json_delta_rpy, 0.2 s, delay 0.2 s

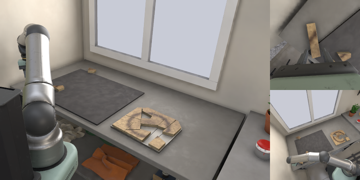R 558 387 56, -5 -10 -99, 53 -84 6, 48. Base. Camera -553 -440 685, 87 17 -46, 22 -97 6

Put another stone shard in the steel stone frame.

{"arm": {"position": {"x": 0.0, "y": 0.0, "z": -9.2}, "rotation": {"roll": 0.0, "pitch": 0.0, "yaw": 0.3}}}
